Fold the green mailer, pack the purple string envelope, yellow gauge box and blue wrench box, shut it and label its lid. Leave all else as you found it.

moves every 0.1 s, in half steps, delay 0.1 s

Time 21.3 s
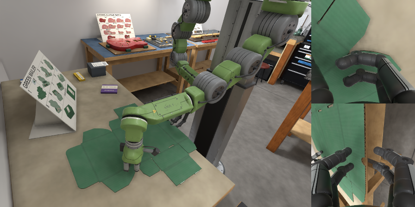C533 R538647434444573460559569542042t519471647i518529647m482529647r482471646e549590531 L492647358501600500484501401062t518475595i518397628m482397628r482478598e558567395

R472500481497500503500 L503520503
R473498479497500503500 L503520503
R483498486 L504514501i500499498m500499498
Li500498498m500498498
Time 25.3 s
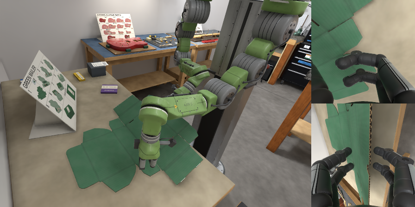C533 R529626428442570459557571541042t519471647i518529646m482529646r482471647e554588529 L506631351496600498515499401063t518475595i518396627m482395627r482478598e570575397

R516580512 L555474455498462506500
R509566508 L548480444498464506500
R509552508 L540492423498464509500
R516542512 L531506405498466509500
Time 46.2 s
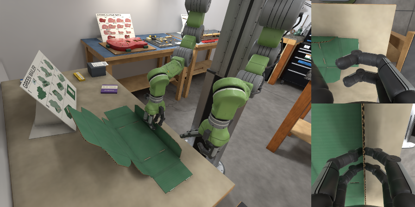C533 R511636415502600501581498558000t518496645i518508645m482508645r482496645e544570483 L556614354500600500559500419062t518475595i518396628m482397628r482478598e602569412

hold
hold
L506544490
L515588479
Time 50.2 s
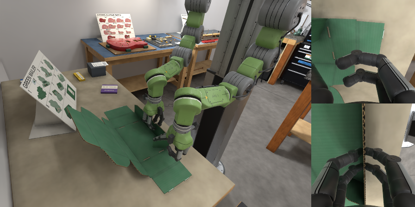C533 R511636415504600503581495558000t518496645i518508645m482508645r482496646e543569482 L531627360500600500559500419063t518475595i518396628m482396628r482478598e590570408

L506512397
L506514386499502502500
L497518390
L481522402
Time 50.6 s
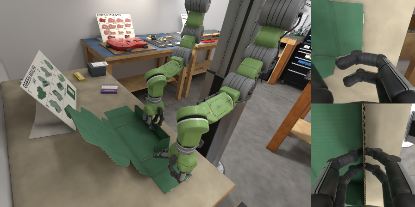C533 R511636415504600503581495558000t518496645i518508645m482508645r482496645e543569482 L531630339500600501558501419063t518475595i518396628m482396628r482478598e585567397

L458528419488500508500
L434536435471500525500
L423546460468502528500
Rt501527482m500458466 L430556487480502517500
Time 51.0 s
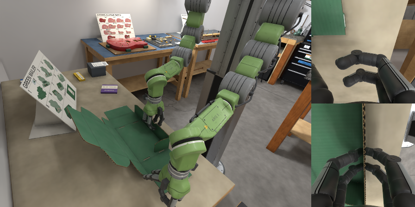C533 R511636415504600503581495558000t518496645i518508645m482508645r482496646e544569482 L519639322489599488558497419063t518475595i518396628m482397628r482478598e577562386

L438552510493500508500
L446538535
L475512542
L518492537
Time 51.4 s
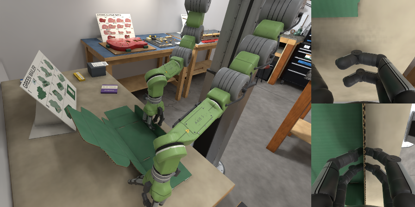C533 R511636415504600503581495558000t519496645i518508645m482508645r482496645e544569482 L509646325486598486558497419063t518475595i518396628m482397628r482478598e570558384

L545476533505500497500
L548472539516500485500
L532472549521500479500e496494502
L517476560520502480500e492498509
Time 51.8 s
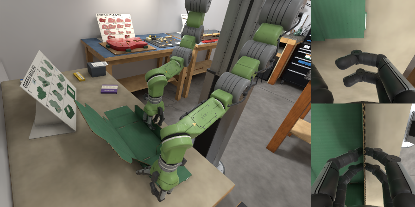C533 R511636415504600503581496558000t519496645i518508645m482508645r482496645e543570482 L518641335494600494558499419062t518475595i518397628m482397628r482478598e576564391

L512480566513502488500
L517486570i500498498
L514494573503500497500i500497497
L505500571i500496496
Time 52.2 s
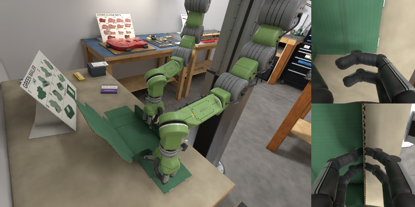C533 R511636415504600503581495558000t519496645i518508645m482508645r482496646e544570482 L521638349499600499558499418062t518475595i518397628m482397628r482478598e580569399

L488508563
L470516553i500500501m500498498
L456526539m500497497
L448534521i500503502m500496496
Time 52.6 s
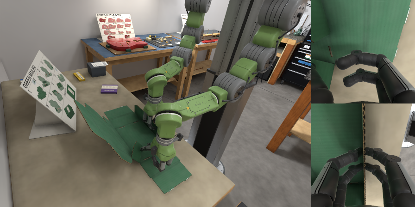C533 R511636415504600503581495558000t519496645i518508645m482508645r482496646e543570482 L517641359500600499558500418065t518475595i518394626m482397629r482478598e580571403

L457530510
L479516503i500499499m500500501
L509492505i500496496m500504504
L542468512m500506506
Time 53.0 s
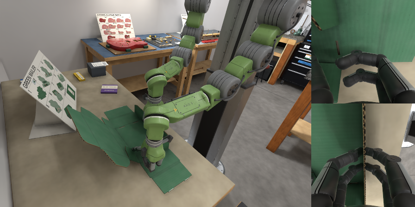C533 R511636415504600503581495558000t519496645i518508645m482508645r482496645e544570482 L510646361500600500558500418060t518475595i518399631m482394626r482478598e574568402

L557450510i500497497m500507507
L556442493i500497497m500506505
L549436476m500500499
L546436471m500495496
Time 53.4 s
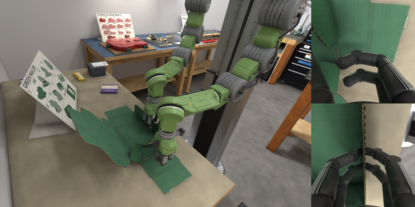C533 R511636415504600502581495558000t519496645i518508645m482508645r482496645e543570482 L522633360499600499558500418061t518475595i518398630m482404635r482478598e585571406

L536450476m500493494
L519474487m500493494
L505492497m500495495
Lm500497497
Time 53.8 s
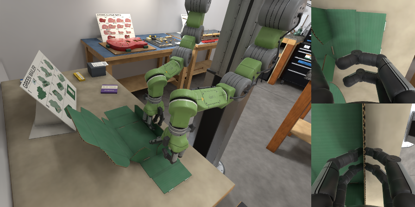C533 R511636415504600503581495558000t519496645i518508645m482508645r482496645e543570482 L527627357499600500558500418061t518475595i518398630m482398630r482478598e587570406

hold
Lm500497497
hold
L500498503
hold
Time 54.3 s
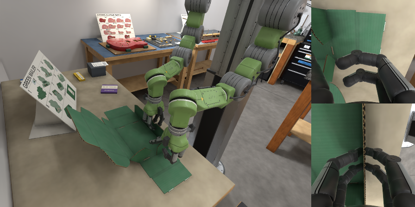C533 R511636415504600503581495558000t519496645i518508645m482508645r482496645e543570482 L527627357500600500558500418061t518475595i518398630m482398630r482478598e587570405

hold
hold
L545500497500482500500
L590500493502462501500
Rt499526482 L613500491503454500500
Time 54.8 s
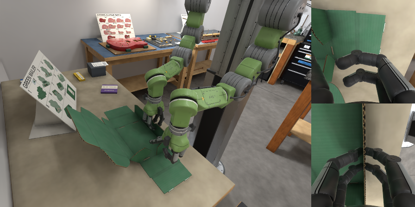C533 R511636415504600503581495558000t519496645i518508645m482508645r482496645e544570482 L533627356500600500565500424061t518475595i518398630m482398630r482478598e593572408

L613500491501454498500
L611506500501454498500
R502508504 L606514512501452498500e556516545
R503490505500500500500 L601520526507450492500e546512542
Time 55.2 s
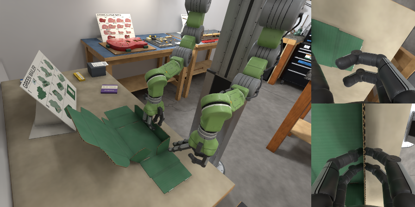C533 R511636415504600503581495558000t518496645i518508645m482508645r482496645e543570482 L553627355499600500584501446061t518475595i518398630m482398630r482478598e603573413

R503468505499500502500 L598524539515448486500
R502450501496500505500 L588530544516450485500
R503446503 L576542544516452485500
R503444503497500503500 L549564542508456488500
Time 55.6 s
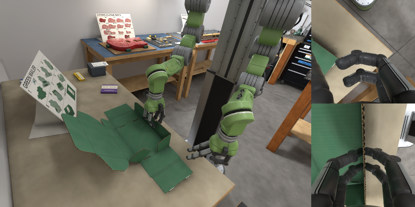C533 R511631415502600502581497558000t518496645i518508645m482508645r482496646e544568483 L573632362504600509598498479061t518475595i518398630m482398629r482478598e611575422

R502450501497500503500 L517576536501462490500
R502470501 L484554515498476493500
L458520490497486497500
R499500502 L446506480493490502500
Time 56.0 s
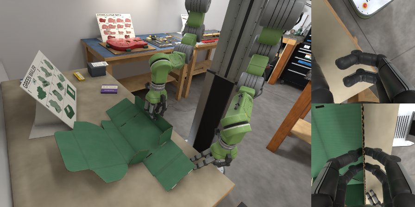C533 R512621415500600500581500558000t518496645i518508645m482508645r482496646e545566484 L577645368508599514599491507061t518475595i518398629m482398629r482478598e612577423

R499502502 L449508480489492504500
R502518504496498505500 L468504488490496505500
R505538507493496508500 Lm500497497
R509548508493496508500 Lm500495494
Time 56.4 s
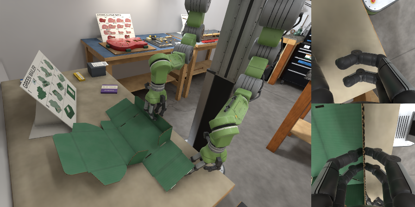C533 R511624415498600499581502559000t518496645i518508645m482508645r482496646e546568486 L568647364506599509599493512061t518475595i518398629m482398629r482478598e610577421

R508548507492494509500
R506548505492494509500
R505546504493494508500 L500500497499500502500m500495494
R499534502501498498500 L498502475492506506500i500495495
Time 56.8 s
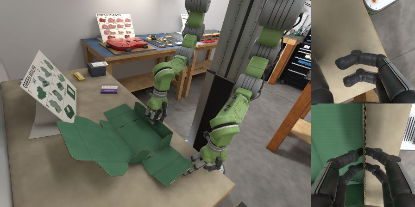C533 R512633416493600494579509561000t518496645i518508645m482507645r482496646e549572490 L568647364506599509599493512061t518475595i518398630m482397628r482478598e610577421

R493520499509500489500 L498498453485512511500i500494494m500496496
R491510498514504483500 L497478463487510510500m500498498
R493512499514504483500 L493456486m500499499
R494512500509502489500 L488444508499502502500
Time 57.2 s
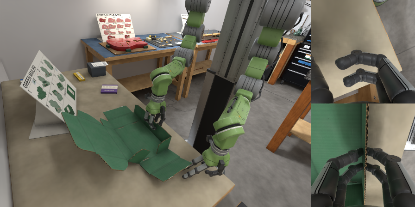C533 R511636415498600498580503560000t518496645i518508646m482507645r482495646e546571485 L568645357501600501600499507063t518475595i518396627m482395627r482478598e610578421

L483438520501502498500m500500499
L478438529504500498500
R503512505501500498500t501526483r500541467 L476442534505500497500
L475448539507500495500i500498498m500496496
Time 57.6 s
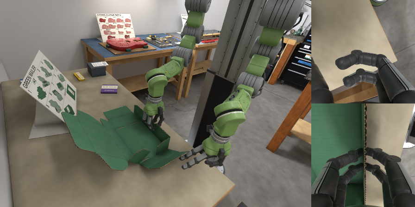C533 R511636414502600501581497559000t518496645i518508645m482508645r482496645e544570482 L565633360500600501600500506065t518475595i518394626m482398630r482478598e610574422

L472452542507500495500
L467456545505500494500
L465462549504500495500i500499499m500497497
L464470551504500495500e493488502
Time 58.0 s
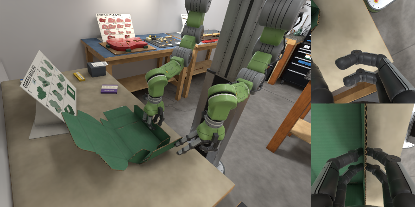C533 R511636414503600502581497559000t518496645i518508645m482508645r482496645e544570482 L558622370505600504600495506065t518475595i518394626m482398629r482478598e609569422

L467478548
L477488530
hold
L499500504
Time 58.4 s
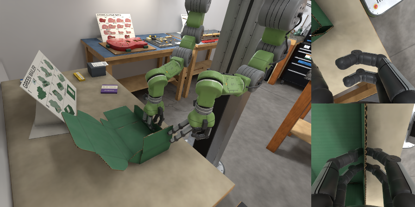C533 R511636414503600501581497559000t518496645i518508645m482508645r482496645e544570482 L552618378506600505600493506065t518475595i518394626m482398630r482478598e608567422

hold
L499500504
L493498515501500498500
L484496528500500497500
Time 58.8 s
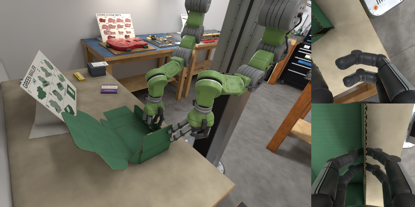C533 R511636414503600502581497559000t518496645i518508645m482508645r482496645e544570482 L552618379506600506600494506065t518475595i518394626m482398630r482478598e608567422

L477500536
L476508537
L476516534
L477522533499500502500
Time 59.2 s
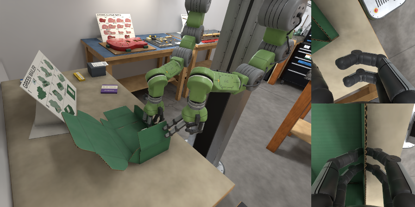C533 R511636414503600502581497559000t518496645i518508645m482508645r482496645e544570482 L548619386507600505599492507065t518475595i518394626m482398630r482478598e607567423

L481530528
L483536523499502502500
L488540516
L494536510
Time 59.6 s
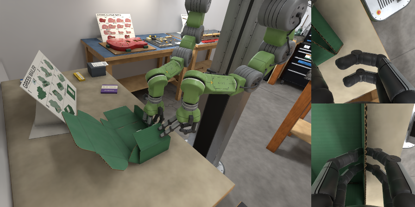C533 R511636414502600501581497559000t518496645i518508645m482508645r482496645e544570482 L544626391506600504600494507066t518475595i518393625m482398630r482478598e607570424

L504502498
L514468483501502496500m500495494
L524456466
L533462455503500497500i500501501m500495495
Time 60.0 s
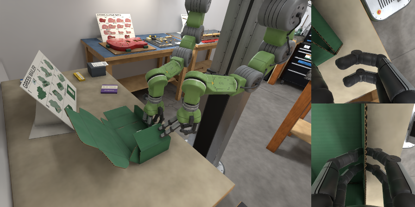C533 R511636414503600501581497559000t518496645i518508645m482508645r482496645e544570482 L546622388506600504600493506066t518475595i518393624m482397628r482478598e608568424

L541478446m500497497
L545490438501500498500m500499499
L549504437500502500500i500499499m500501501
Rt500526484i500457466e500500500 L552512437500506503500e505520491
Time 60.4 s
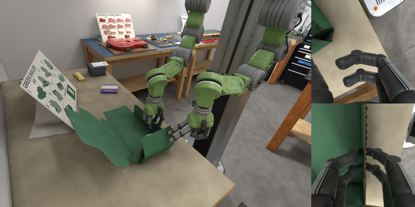C533 R511636414503600501581497559000t518496645i518508645m482508645r482496645e544570482 L554619377506600506600494506065t518475595i518394626m482396628r482478598e608567423

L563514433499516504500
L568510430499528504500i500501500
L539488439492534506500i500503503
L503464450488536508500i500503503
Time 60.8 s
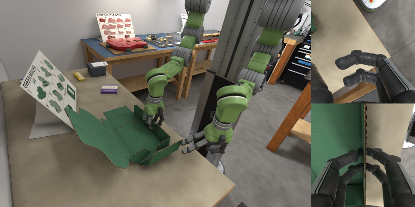C533 R511636414502600502581497559000t518496645i518508645m482507645r482496645e544570482 L567621362502600505599498489064t518475595i518395626m482396628r482478598e609571420

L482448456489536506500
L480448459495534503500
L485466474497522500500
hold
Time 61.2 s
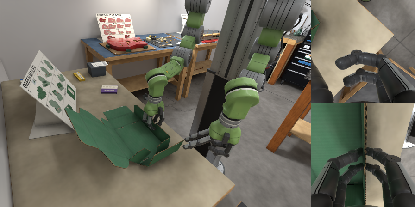C533 R511636414502600502581497559000t518496645i518508645m482508645r482496645e544570482 L563612353499600500594501467063t518475595i518396628m482396628r482478598e606569414

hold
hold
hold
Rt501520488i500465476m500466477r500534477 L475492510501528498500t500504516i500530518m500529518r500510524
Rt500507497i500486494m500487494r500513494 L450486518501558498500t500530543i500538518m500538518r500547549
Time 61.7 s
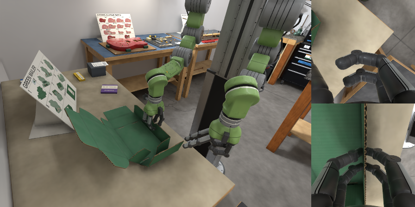C533 R511636414502600502581497559000t518496645i518508645m482507645r482496645e544570482 L563612353500600500594500465062t518475596i518397629m482397629r482478598e605569414

Rt500499500i500500501m500500501r500500501 L439482522500570500500t500550548i500536514m500536514r500546544
Rt500499500i500501500m500501500r500499500 L442482524502570501500i500520504
Rt500498500i500501500m500501500r500499500 L452486535500572500500t500557511i500514501m500513500e483488501
Rt500498500i500501499m500501499r500498499 L462492547500572500500t500540502i500513500m500512500e494490513
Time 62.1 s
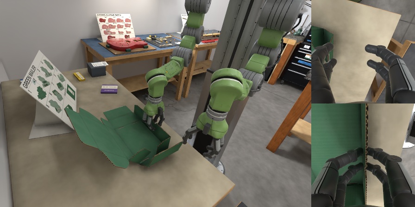C533 R511638415503600502581496559001t518494645i518511647m482510646r482494646e544570482 L551608358501600501565500424069t518523646i518437647m482437647r482522646e600567413

Rt500493500i500504499m500504499r500493499e500498500 L472496557500570500500t500526498i500512500m500512500e505492522
Rt500487501i500512500m500512500r500484500 L476500564502570501500t500502498i500512500m500512500e506502524
Rm500512501r500487501 L480502567502570501500t500490499i500512500m500512500e509504523
R500498503497500503500t500493501i500506501m500508501 L478502565502572501500t500485500i500512500m500512500e509502521
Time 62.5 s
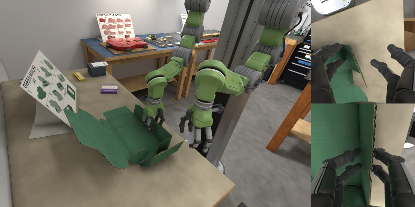C533 R511638415503600502581496559012t518487646i518515646m482515645r482487646e544570482 L545608368501600500524500403088t518555647i518451647m482450647r482525647e601566416

R505490504492502512500m500501500 L479502564500570500500t500486500i500512500m500512500e507502519
R511482509485502521500t500499500m500499500 L480502560500564500500t500489500i500512500m500512500
R515476513481502526500t500499500 L489502541502542501500t500488500i500512500m500512500
R515474513481502526500 Lt500488500i500506500m500511500
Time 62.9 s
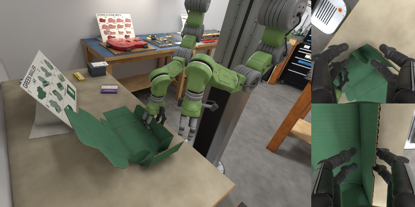C533 R512635416493600495581509558026t518480646i518521647m482521646r482479646e549572491 L540608383501600499470500405054t518536647i518467647m482466647r482525647e603568421

R514468512487500518500e517510533 Lt500495500i500505500m500505500e502488501
R512462508492500509500 Lt500495500i500504500m500504500
R512462508496500505500 Lt500493498i500512497m500510497r500490497
R506462511499504502500 Lt500497500i500502500m500502500r500501500
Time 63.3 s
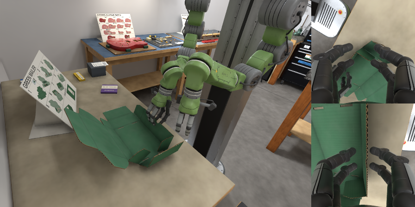C533 R514629417482597487579523557026t518479646i518521647m482521646r482479647e553573497 L540608384501600500467500406039t518528647i518473647m482473647r482525647e603566421

R480462523506520490500 Lr500502500
R453464536512538476500 Lr500505501
R438464542515546471500
R435466542513548472500 Lm500499500
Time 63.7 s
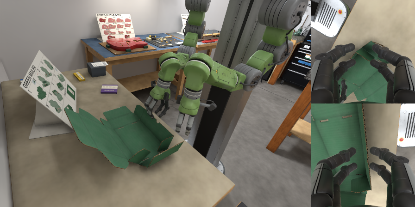C533 R509621423489599493590512542026t518479647i518521647m482521646r482479647e549569494 L540608383500600500467500406033t518525647i518476646m482476647r482525646e604566421

R437476543508554481500
R440486546504558493500 L499500507499504502500
R443490548501558498500e483492504 L485510532493518505500
R445490548502558501500e483490504 L472524557487532510500
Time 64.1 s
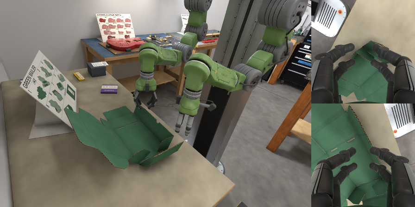C533 R497617431500600499600500509026t518479647i518521647m482521646r482479647e544567492 L539609384500600500466500406034t518525647i518475647m482475647r482525646e604566422

R444490547502560501500 L463532571481540513500
R444490547500560500500 L460532571481540513500
R441488544500558500500 L458532570483542514500
R446492541503554500500 L460534571484542513500
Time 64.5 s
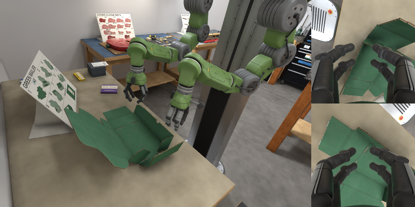C533 R484614442500600499592500461026t518479647i518521647m482521646r482479647e540566493 L531615398490599488441484421034t518525647i518475647m482475647r482525646e609576427

R467494527502534501500 L461532570483542514500
L465530565485538514500
R503498503502502501500 L480518541492524509500
L494506516
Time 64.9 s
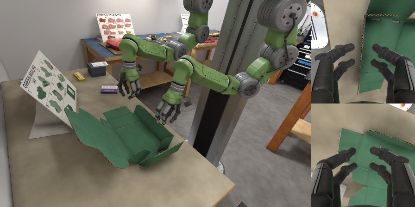C533 R478614447500600500582500443026t518479647i518521647m482521646r482479647e538566493 L523621411478596482424471441034t518525647i518475647m482475647r482525646e612579428

L500500503500502503500
hold
R500500500
Rt500509500i500512500m500510501r500509500
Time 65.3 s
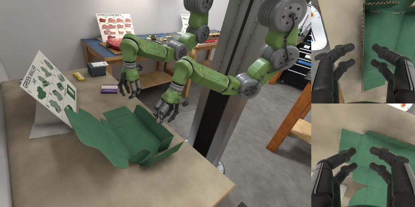C533 R478613447500600500582500443026t518479647i518521647m482521646r482479647e538566493 L522622413475595482423469445034t518525647i518475647m482475647r482525646e613579428

Rt500526491i500518502m500519502r500518493
Rt500532481i500520502m500519502r500518493
Rt500531477i500520501m500520501r500517492
Rt500524474i500520499m500520499r500516490
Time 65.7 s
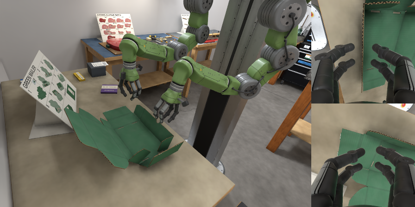C533 R478613447500600500582500443018t518503638i518537649m482536648r482494642e538566493 L522622413475595482423469445034t518525647i518475647m482475647r482525646e613579428

Rt500517480i500520498m500520498r500515490
Ri500520497m500520497r500514489
Rt500503491i500520495m500520495r500513488
Ri500520494m500519494r500510490
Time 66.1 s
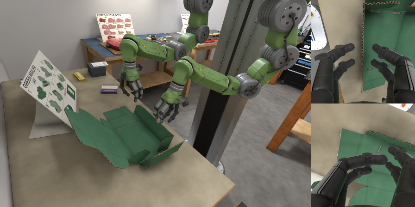C533 R478614447500600500582500443016t518529611i518561647m482560647r482512631e538566493 L522622413475595482423469445034t518525647i518475647m482475647r482525646e613579428

Rt500499496i500519492m500519493r500506491
Rt500499496i500516493m500514494r500503493
Rt500499496i500513494m500511496r500502494
Rt500499496i500509496m500508497r500501494
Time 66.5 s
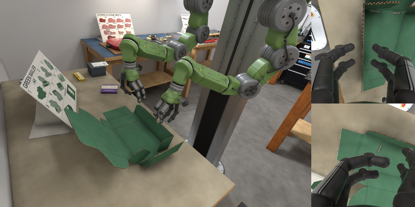C533 R478613447500600500582500443039t518529604i518584640m482582640r482521619e538566493 L522622413475595482423469445034t518525647i518475647m482475647r482525646e613579428

Rt500499497i500508496m500507497r500501494e502490501 L501502498e500486500
Rt500499496i500507495m500507496r500501494 L497514495e500488500
Rt500499496i500507495m500507496r500500494 L492528491499500502500e498498499
Rt500499497i500506496m500506497r500500494e500502500 L491540489e497512500
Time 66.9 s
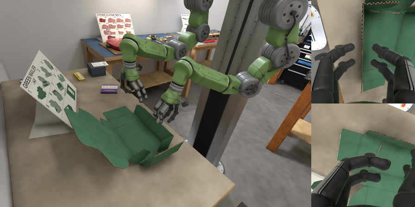C533 R478614447500600501582500443053t518527599i518596633m482593635r482523610e538565493 L521624412475595482423469445034t518525647i518475647m482475647r482525646e613578428

Rt500499498m500505497r500500494 L489542491
Rt500499498i500504497m500506496r500500494 L491546492
Rt500499499m500505496r500499494 L491542492
Rr500499494 L495526496
